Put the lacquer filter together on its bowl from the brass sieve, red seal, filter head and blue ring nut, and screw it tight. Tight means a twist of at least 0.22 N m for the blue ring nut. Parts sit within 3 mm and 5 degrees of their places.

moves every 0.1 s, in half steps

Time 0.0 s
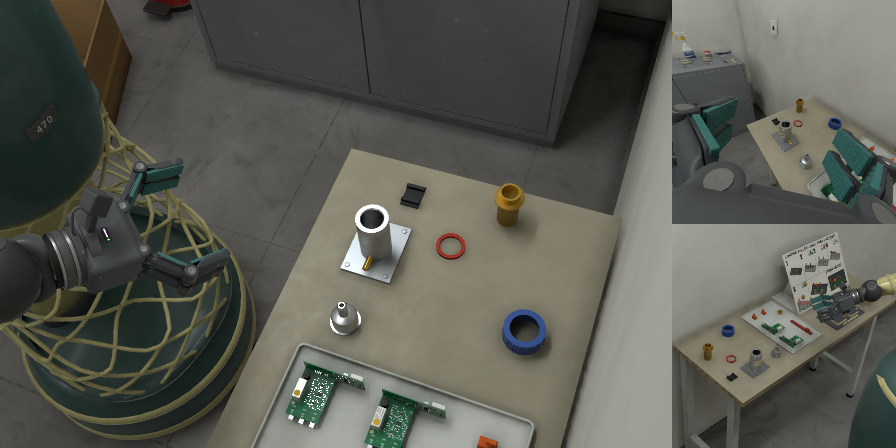C557 R437685371578536551544525414112e291625291

hold
R509502504492496498500
R523508511482490496500
R547518523467480490500
R567528531449470486497
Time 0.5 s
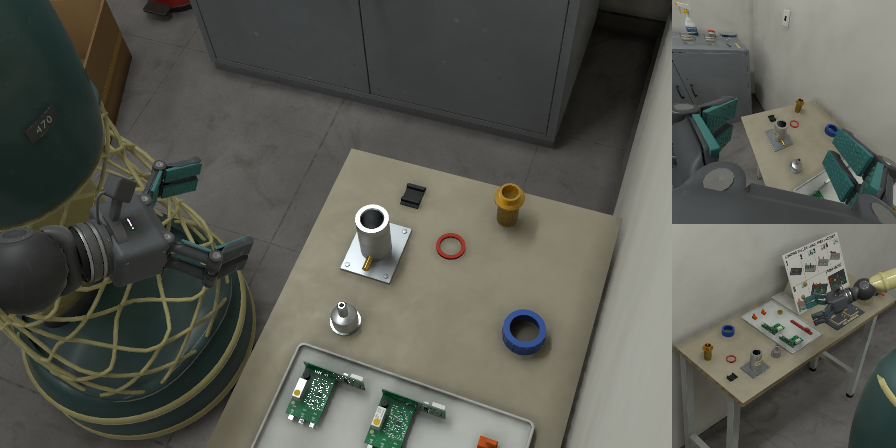C557 R444688374574542552555506417111e300621293

R578532536440466486507
R582532538436466484500
R580530537437466483500
R579530534439466483500e620430583
R578530532441466484497e614434594
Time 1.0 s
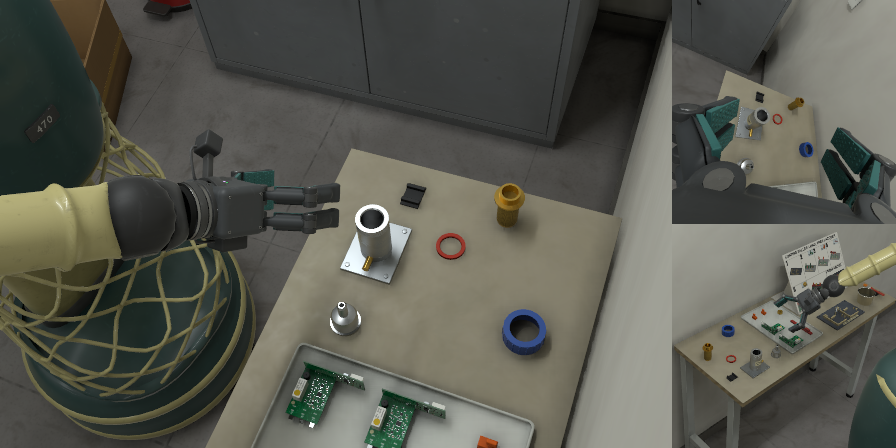C557 R467697384565561545575455452109e334601310

R574530532441468484500e608434606
R572528531443470485497
R575528532442466487500
R583530534439458488500
R591534538442448492500
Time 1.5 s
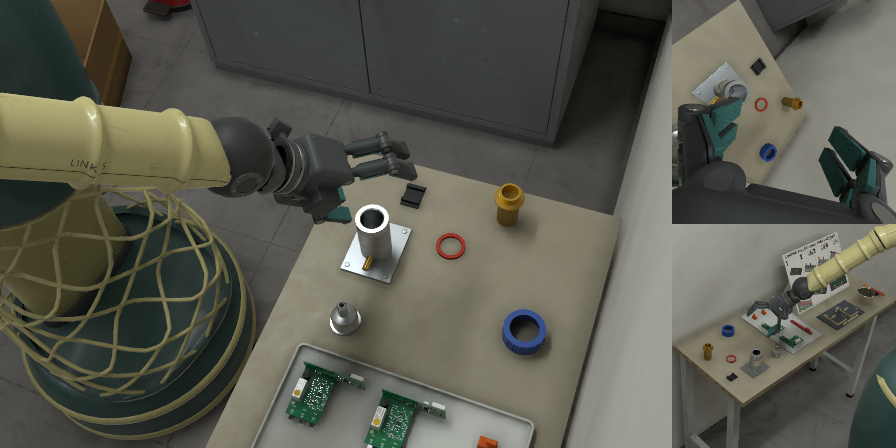C557 R489706394560575530575435514105e364589338

R590534540445442498497
R588536534446438500500
R588536534448438501500
R586540538448438501500e598580523
R586544538448438501500e595576542
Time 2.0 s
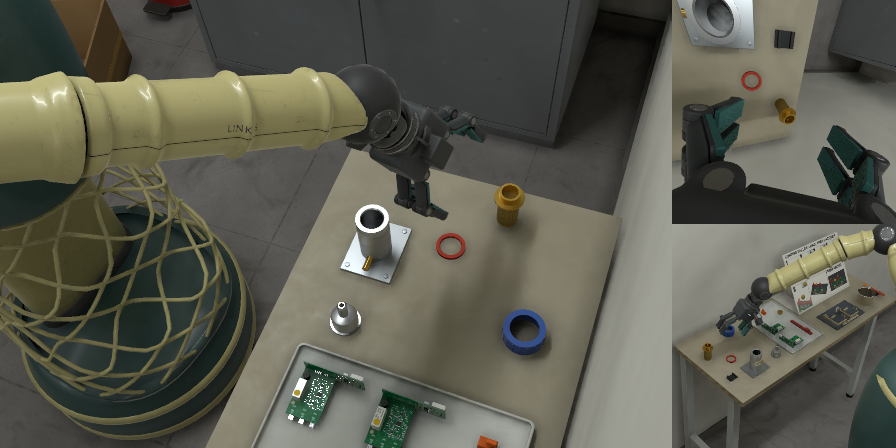C557 R513717404542589519545462580102e391609342

R579546530453442501500e587564558
R568546524457448501503e575554561
R554544517462456499500
R539542510470464498497
R525534503479474498500
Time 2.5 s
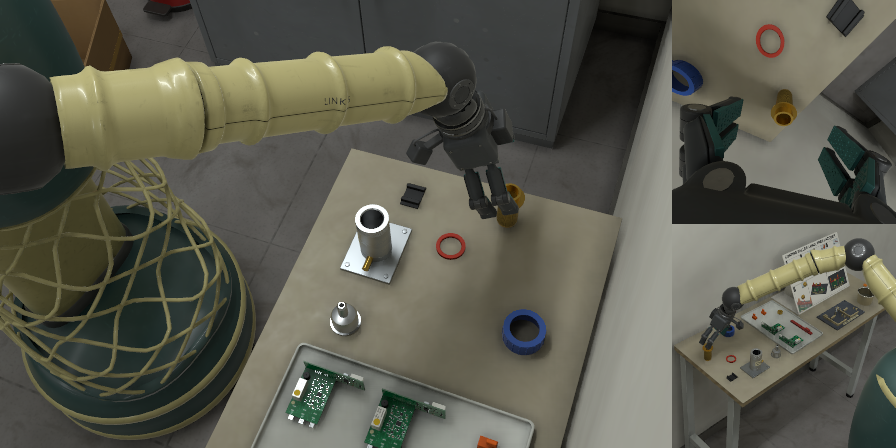C557 R529729409535593503505495600101e410624357

R513522500485484499500
R504512500492492498500
hold
R498500499500500500500
R499500497
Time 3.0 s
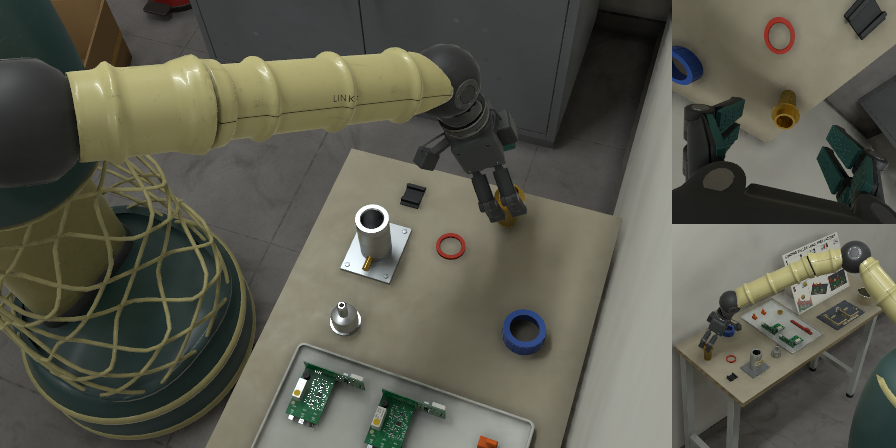C557 R530731409536593500499500600100e413625360

hold
R500500500
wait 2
R504512502500500500481
R507524504500500500460
R510526503500500500460e512520503
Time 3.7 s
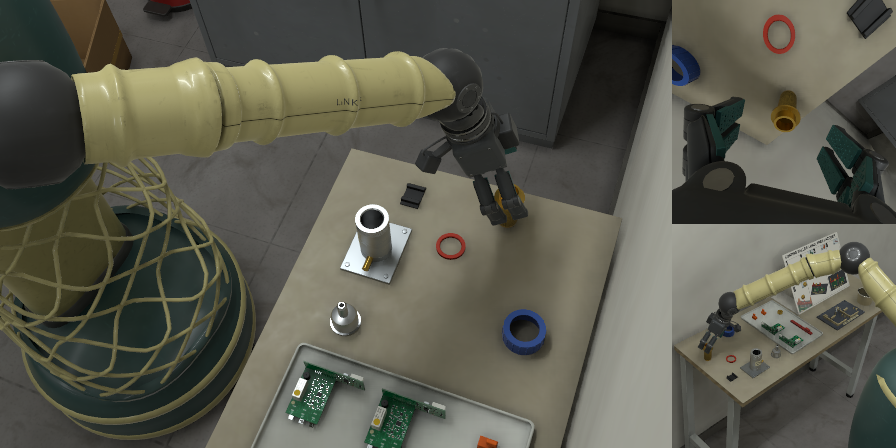C557 R531734409536593500499500600100e414627360

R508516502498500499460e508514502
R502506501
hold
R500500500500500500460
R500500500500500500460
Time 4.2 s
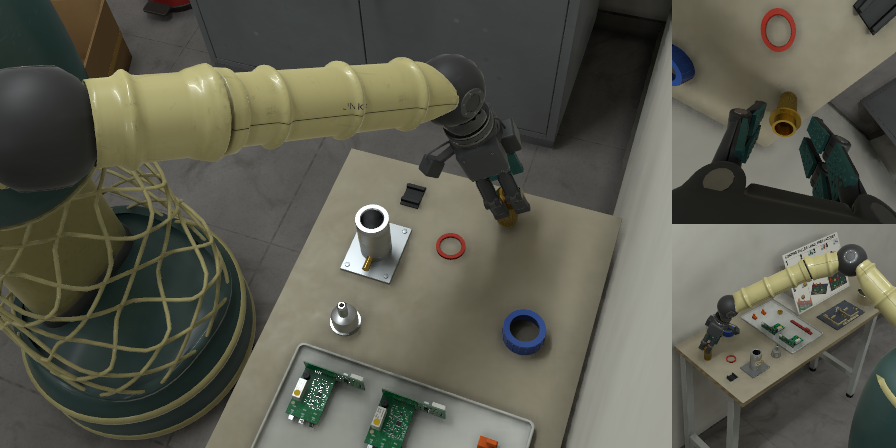C557 R532736409536593500499501600047e415629361

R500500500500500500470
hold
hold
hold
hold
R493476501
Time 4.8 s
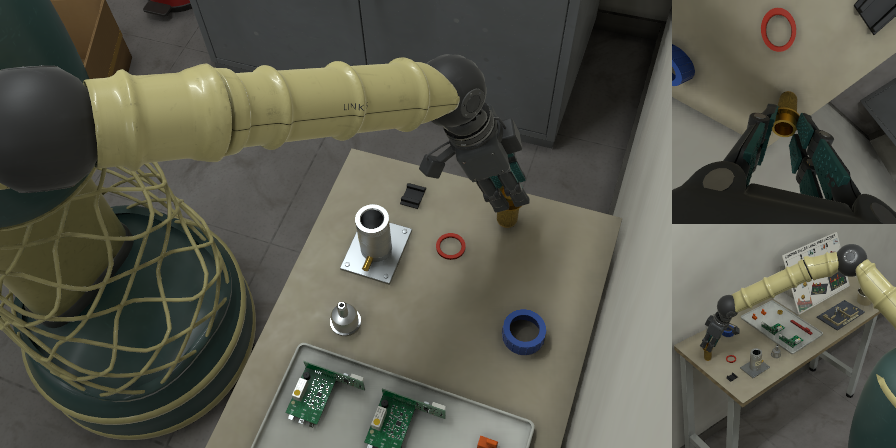C557 R532736409536593500499501600028e415629361

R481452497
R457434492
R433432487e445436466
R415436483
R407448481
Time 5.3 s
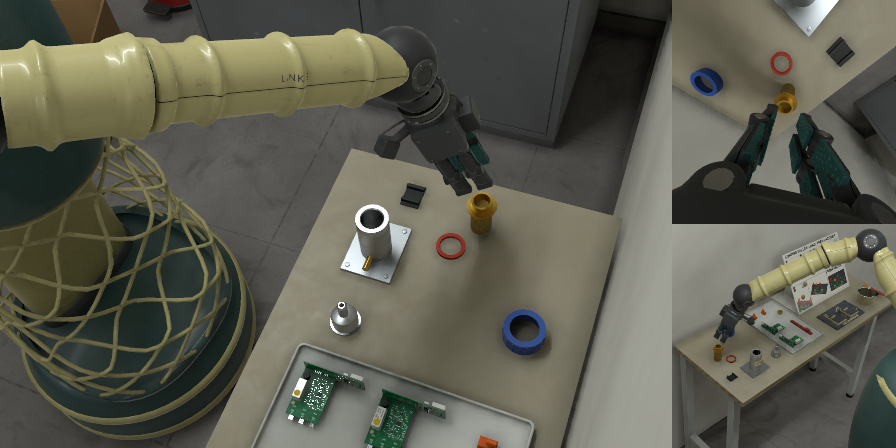C557 R515719406537593500499501600021e403613355

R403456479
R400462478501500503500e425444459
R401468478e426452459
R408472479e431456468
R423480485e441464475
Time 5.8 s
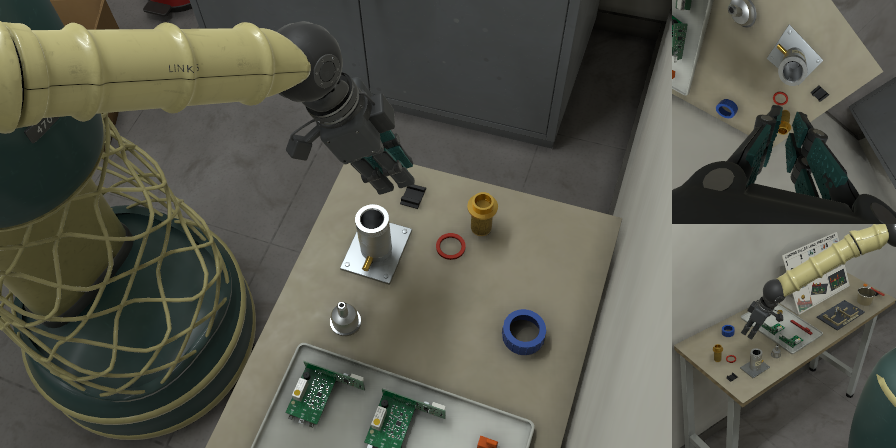C557 R490710401537593500499500600017e382597346

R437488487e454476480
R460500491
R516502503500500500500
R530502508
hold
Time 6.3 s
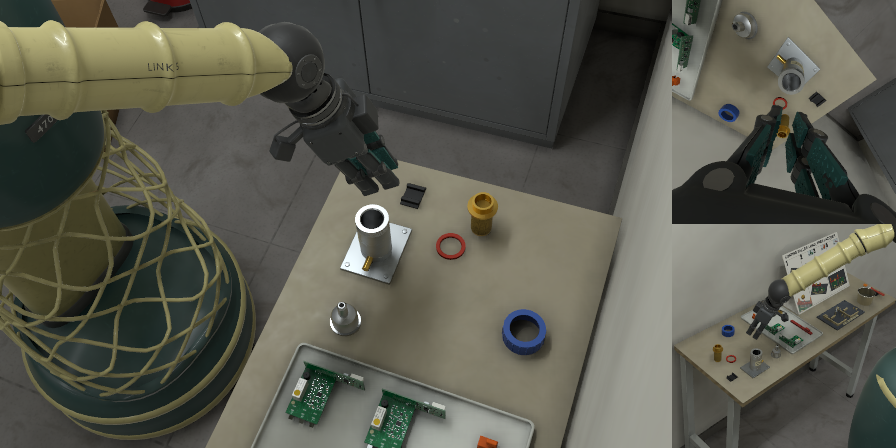C557 R487709400537593500499500600017e378594345

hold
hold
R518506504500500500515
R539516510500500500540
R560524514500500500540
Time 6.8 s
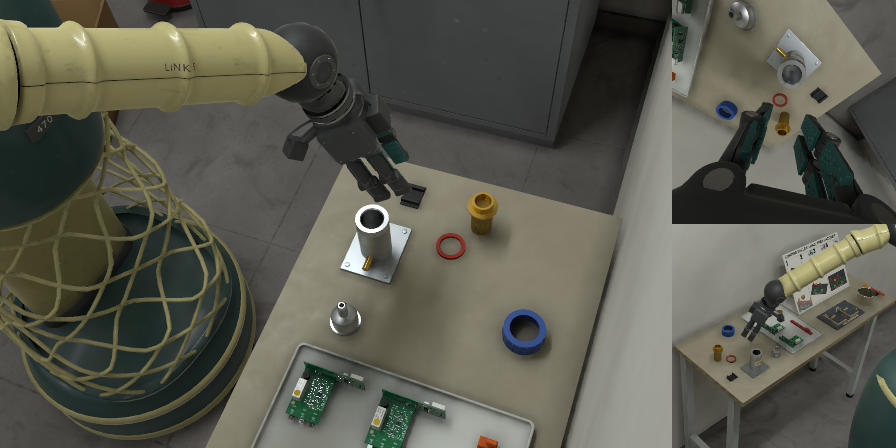C557 R492711402537593500499500600052e381596346

R573530516500500500540e563546517
R582538515500500500538e568554520
R583544516500502500527e567556526
R573544514
R561544512
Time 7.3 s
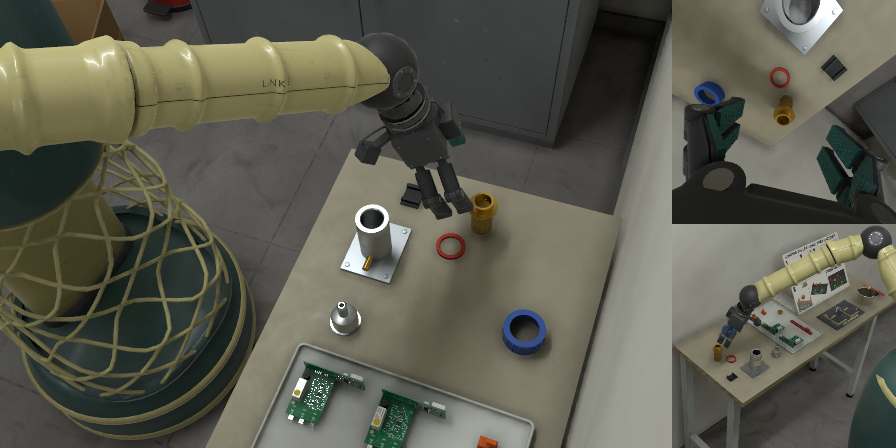C557 R513722405535594500500500600100e399610352

R544542506
R530538503
R517528502
R509518500
R503508499
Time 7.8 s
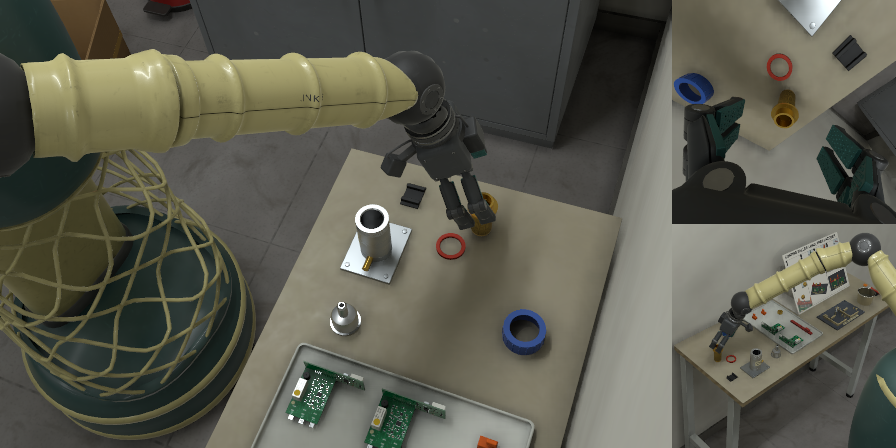C557 R519730406536593500500500600100e406618356

R500502500
hold
hold
hold
R506516501502500501481e509516495
R511528501502500501460e517528497
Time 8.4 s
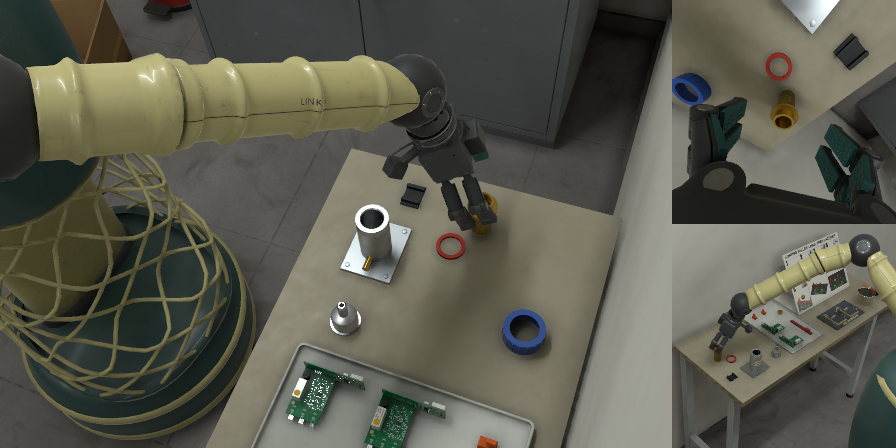C557 R520733406536593501500499600088e407619356

R512530499500500500460e514522503
R509520500500500500464e511514505
Re505508503
R500502500
R500500500498500499475
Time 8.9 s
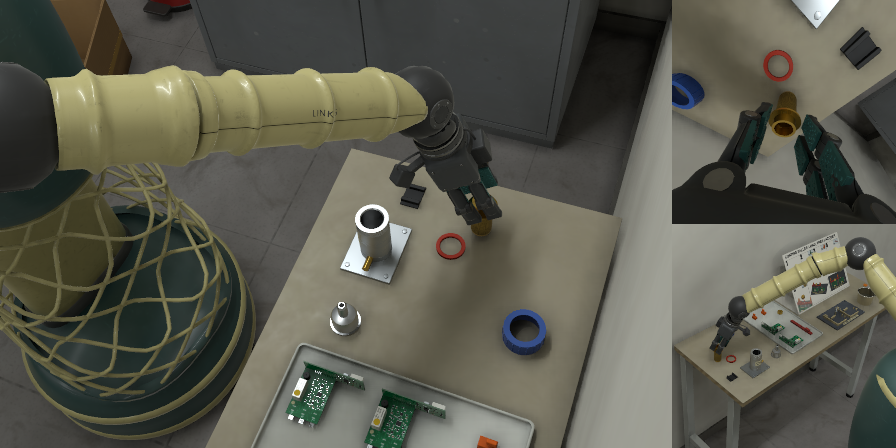C557 R522737406536593500500499600039e409623356

hold
R499500502500500500500
R500500500
hold
hold
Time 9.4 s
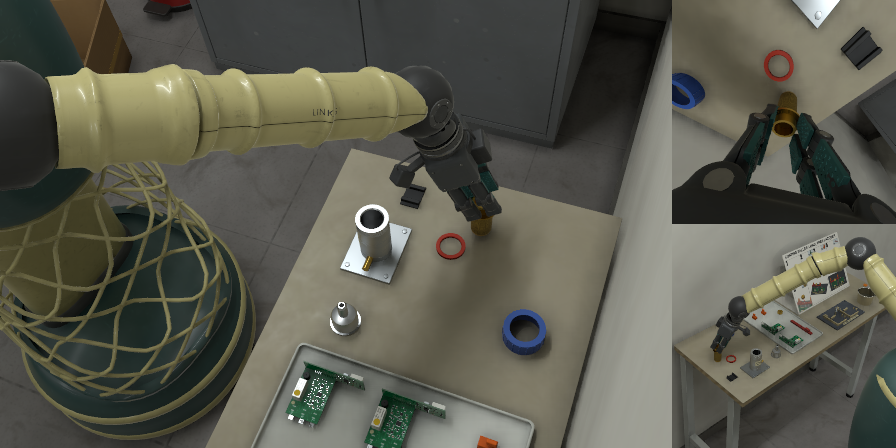C557 R522736406536593500500500600028e410622357

hold
R496480500
R489458499
R472436498e469462482
R456426494e454450475
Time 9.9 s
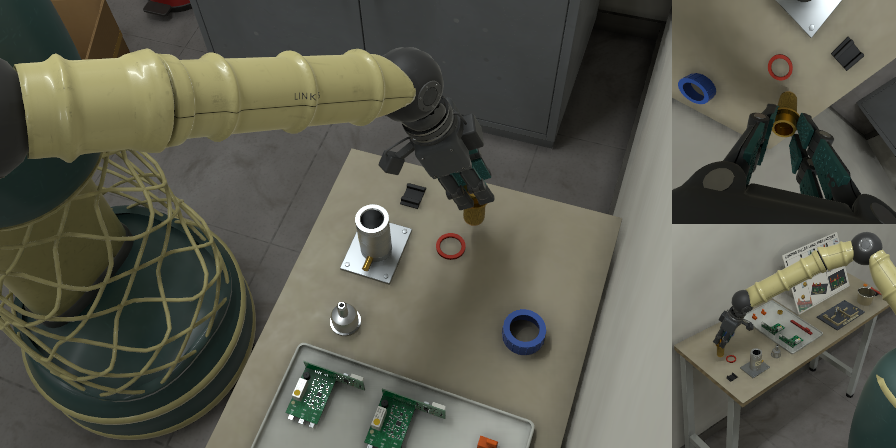C557 R518726406536593500500500600028e405617355

R438430490e443440475
R424438487e436440471
R416450485e432442471
R412460484e432448471
R417468484e435456473
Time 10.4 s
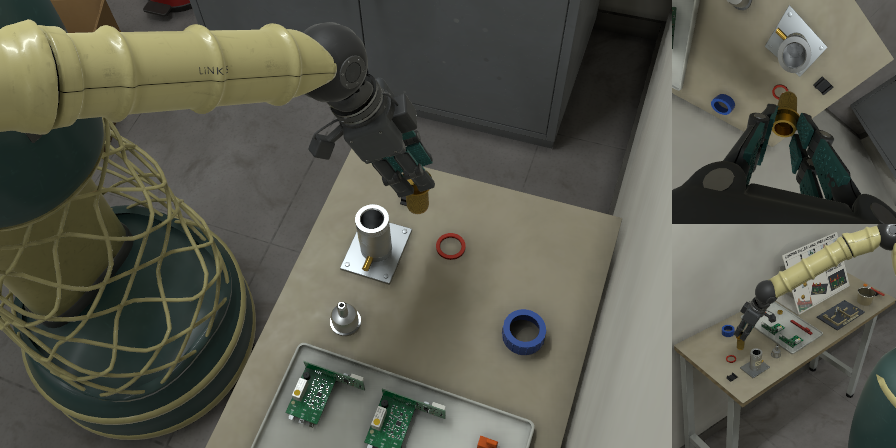C557 R496712402537593500500500600028e387600348

R425474485e441462475
R436484489e452472481
R449492491e462480486
R468502493
R484506497
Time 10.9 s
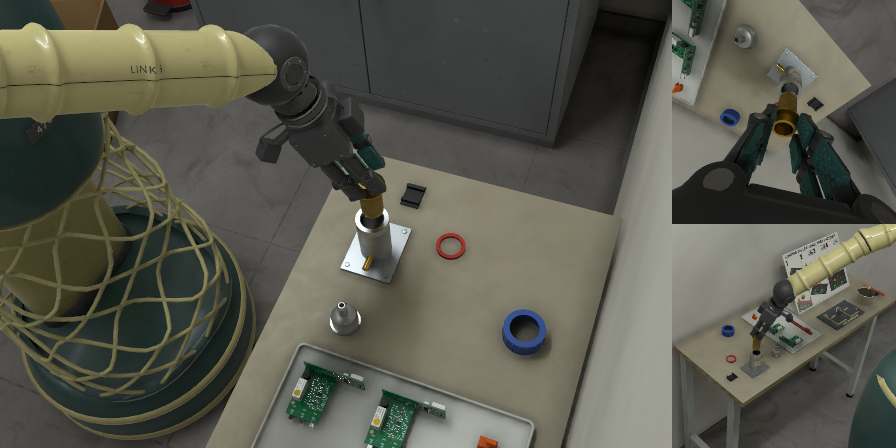C557 R482709399536593500500500600028e375593344

R494508499
hold
hold
hold
hold
R501510503
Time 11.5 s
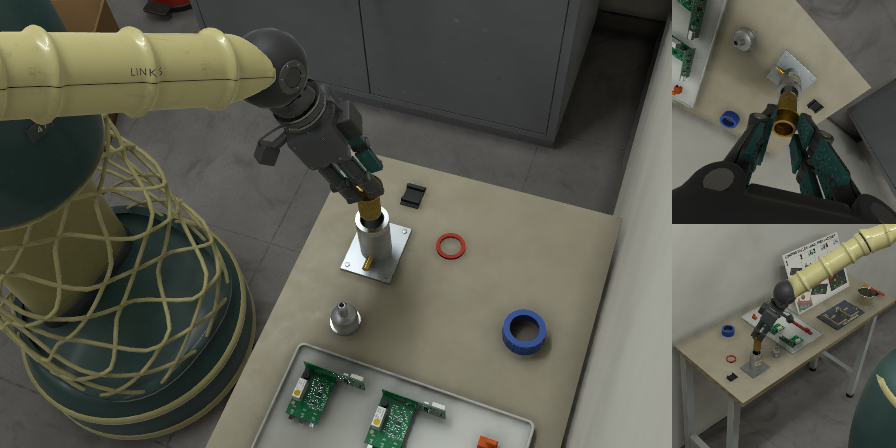C557 R482710399536593500500500600028e375593344

R501520503
R500524500
R500524500
R499534502e518510504
R499546502e523514507
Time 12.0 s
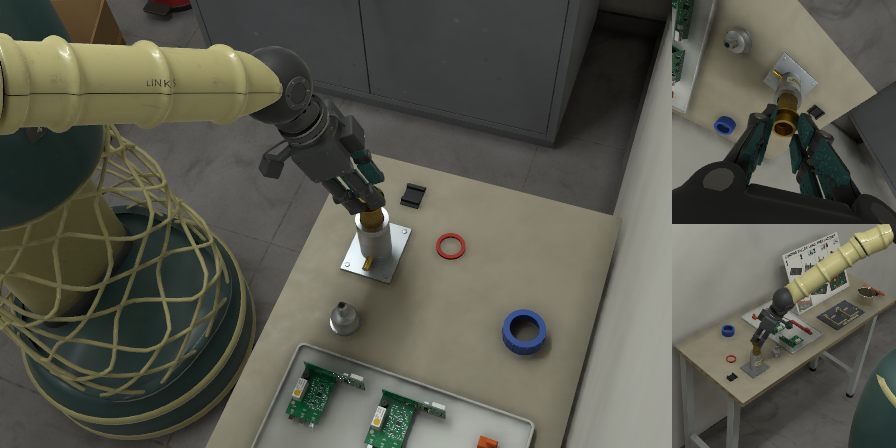C557 R482719400536593500500500600028e379595345

R500552500e525514512
R500552500e525514512
R500538500e521510512
R498524499e512506508
R497510501
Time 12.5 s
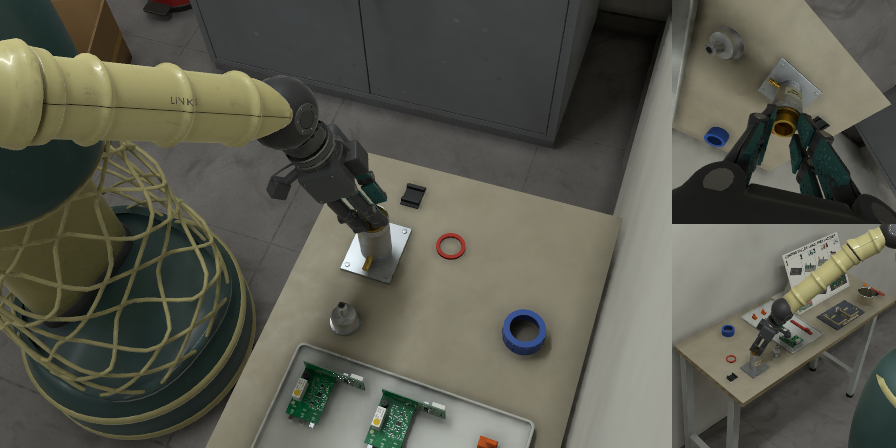C557 R482729399536593500500500600028e385598348

hold
hold
R500502500500500500520
hold
hold
hold
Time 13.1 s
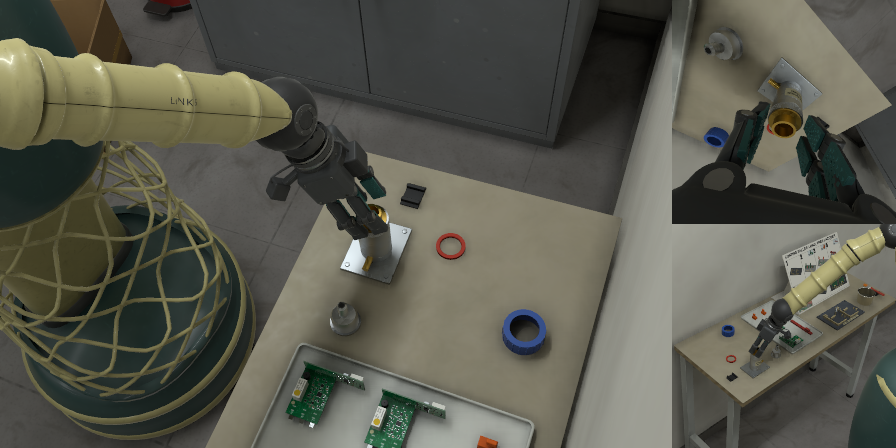C557 R482729399536593500500500600048e385598348

hold
hold
R504482500500492500504
R514468498500482500511
R539470493500474500500
R564486487500466500508e518570435
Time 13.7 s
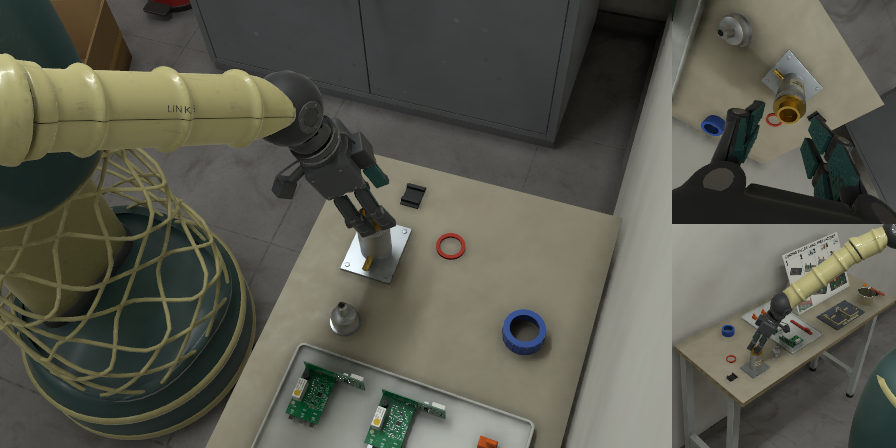C557 R486724399536593504488500599059e384602342

R576504486502462501500e530588434
R576518486502462501506e536594449
R568532493501462498500e542594465
R559548502499464497500e544594475
R549558509499466497500
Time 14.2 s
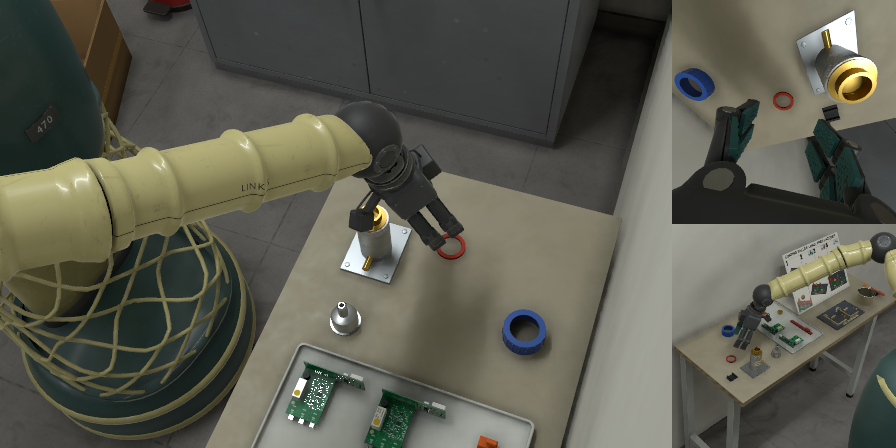C557 R505731396531594517453500588072e394627329

R536560513501468498500
R522552513501472498500
R514542512501478498500
R509528509501486498500
R504516506501492498500
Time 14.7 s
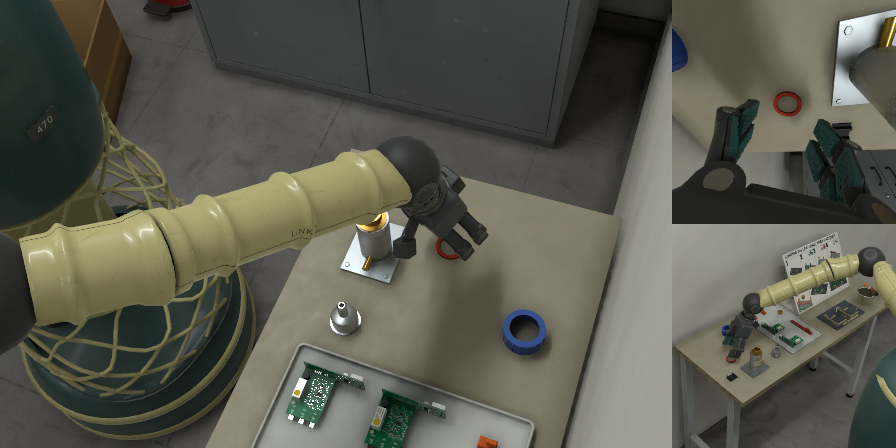C557 R511744399526593524434499575072e401644327

R501506503500496500500
hold
hold
R499500502
hold
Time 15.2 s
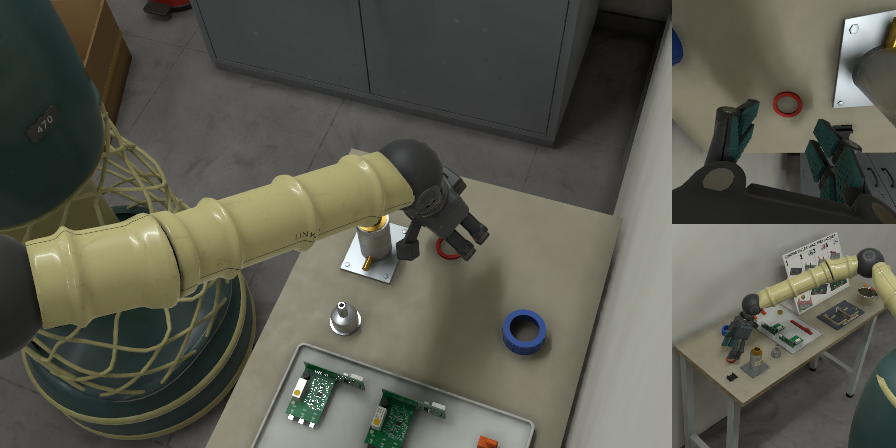C557 R512745399526593525432499574072e402645327

hold
hold
R505512503499498497500
R508524506499498497490e511516505
R507528508e512522503
R507526508500500500485
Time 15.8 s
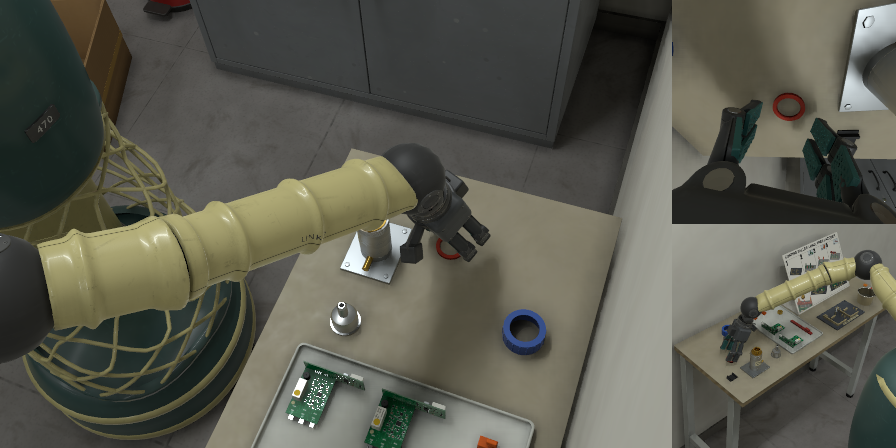C557 R513749400527593524432500573062e404648328

R505520507
R505512504
R502506501
R500502500
hold
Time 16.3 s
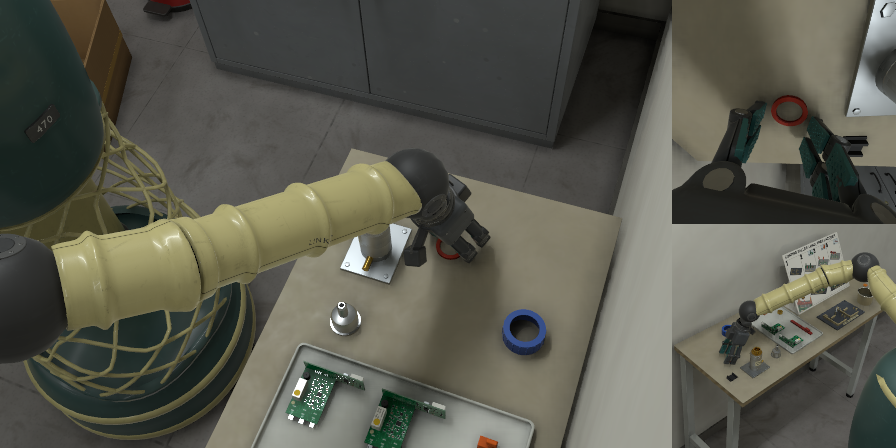C557 R514752401527593524432500573056e405650329

R500498500500500500475
hold
hold
hold
hold
hold
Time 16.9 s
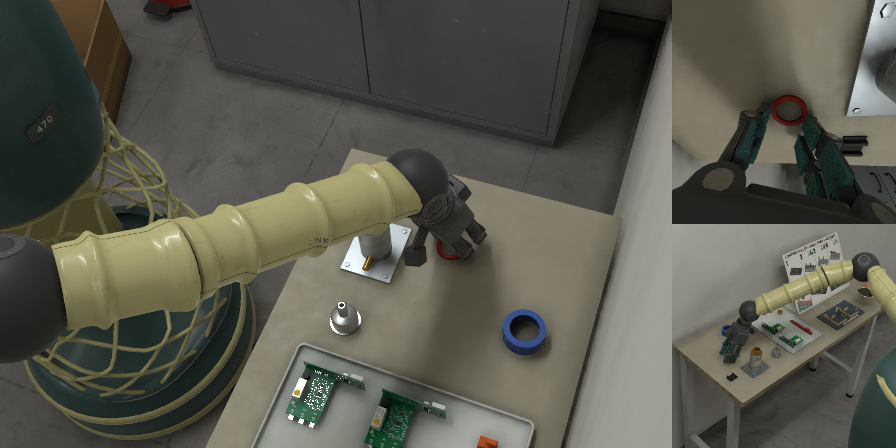C557 R514752401527593524432500573042e405649329

R498482499500504500500
R495460496500510500500
R488434492500514500500e479448498
R485416490499518502500e470436498
R480406490499522502500e466426501
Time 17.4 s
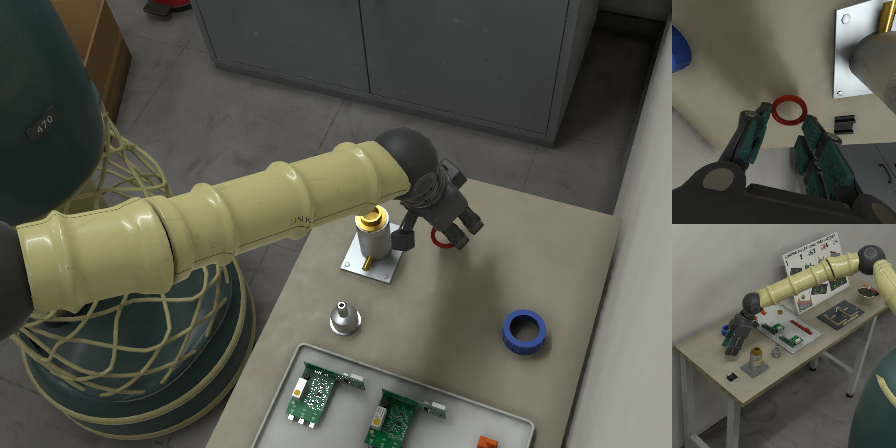C557 R512739399529593522440500580042e400638329

R475406492499522502500e461422503
R470408494500522500500e457422506
R462410495500522500500e453424506
R452414499499520502500e448422506
R442426505499520502500e445424507
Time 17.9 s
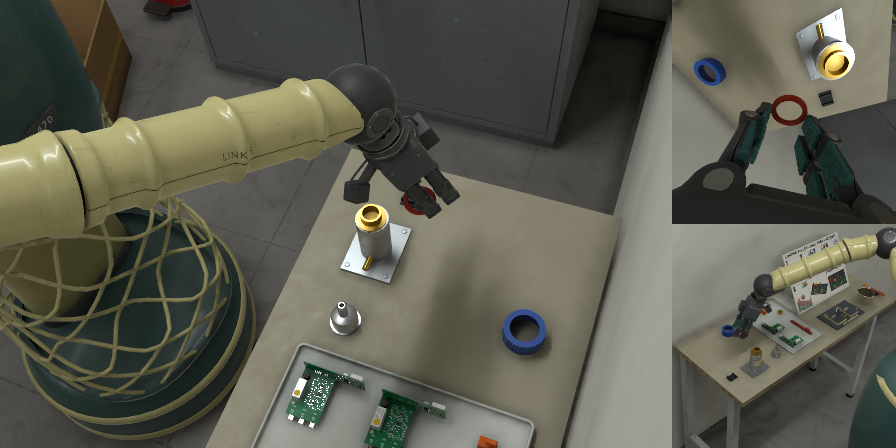C557 R502714398533593515458501591042e388616330

R431456509499522502500e447430512
R426490510499522502500e455440516
R445530507500520500500e481462520
R471560504500518500500e509484527
R490566502501514503500e522496528
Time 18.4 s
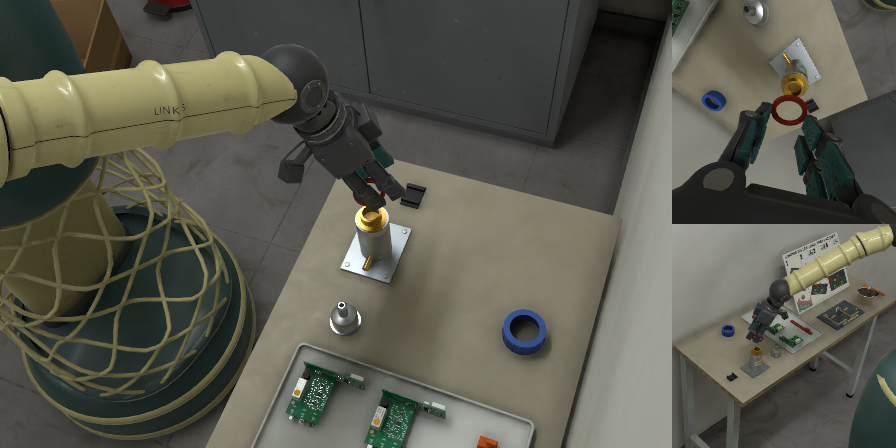C557 R487714400536593508477501597042e380603335

R498552499499510502500e522500524
R498532499500508500500
R499520502500506500500
R500510500
hold
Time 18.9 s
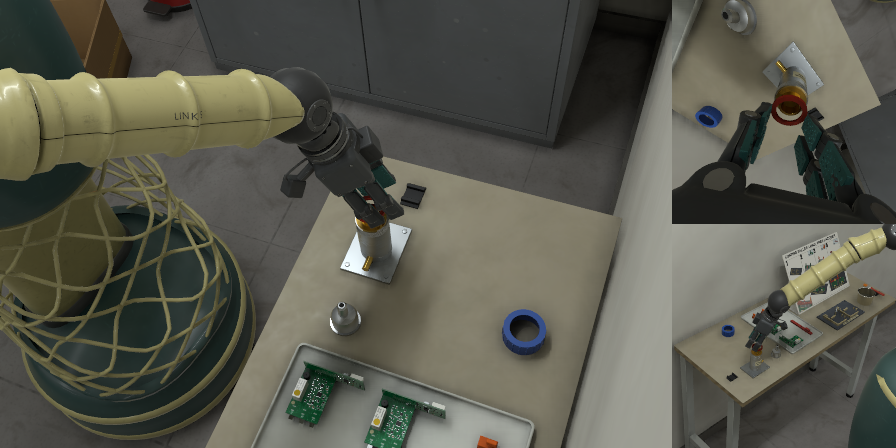C557 R487723400535593505484500599042e384603340

hold
hold
hold
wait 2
R501508503
R501516503
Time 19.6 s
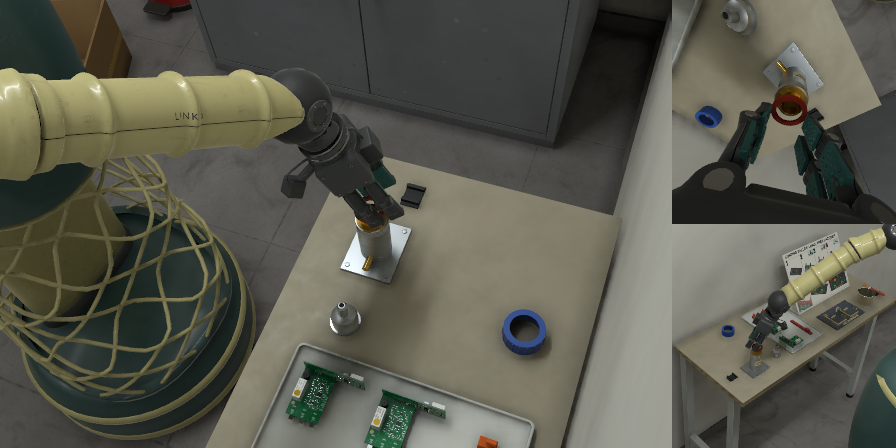C557 R487724400535593505483500599042e384603340

R501520503
R499518502
R500514500
R500512500
R500508500
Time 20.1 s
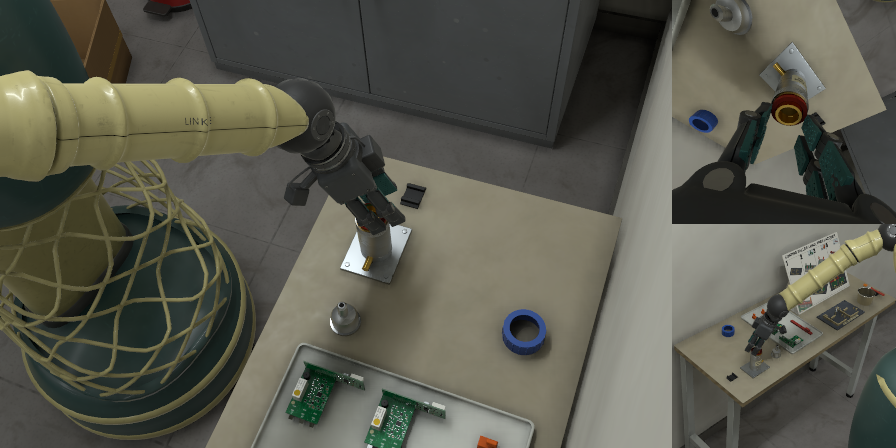C557 R487729400535593505483501599042e386604342

hold
hold
R500502500500500500514
hold
hold
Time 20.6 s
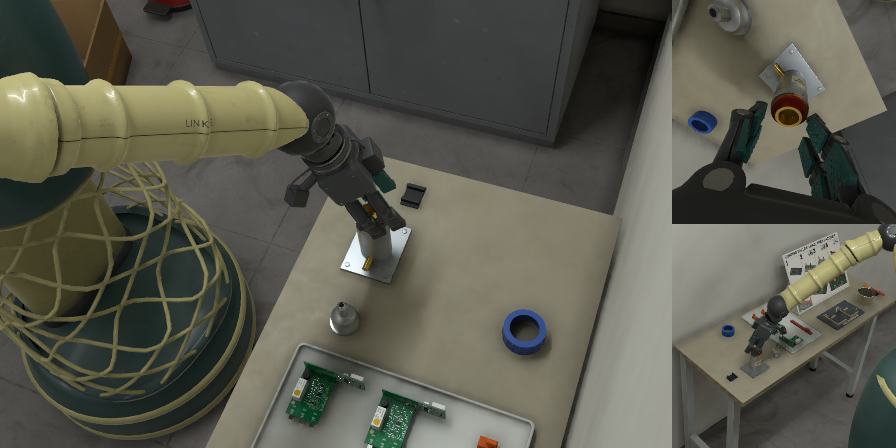C557 R487729400535593506483500599056e387604342

hold
hold
hold
R497486496500506500500e491492500
R491472491500514500505e482478505
R474476472499524502500e471466508
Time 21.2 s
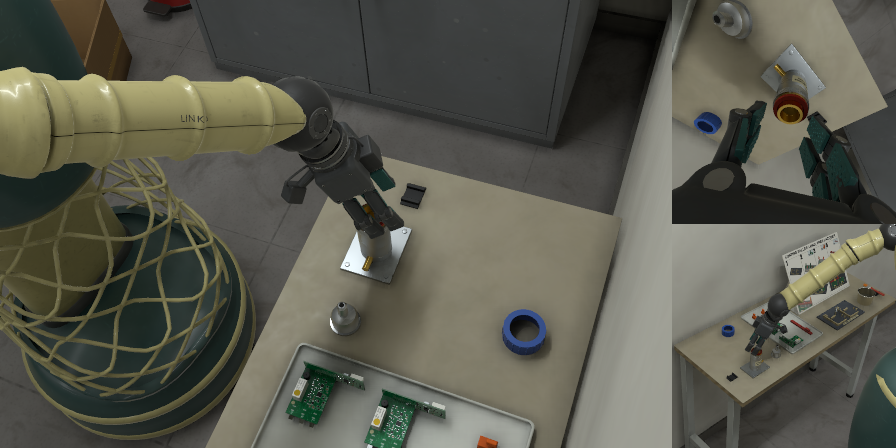C557 R486726399536593504488500599056e385602342

R458488453499530502509e465462507
R453502446501532503500
R452514443501534503503
R451520445501534503500
R453522446498534504500e483476516
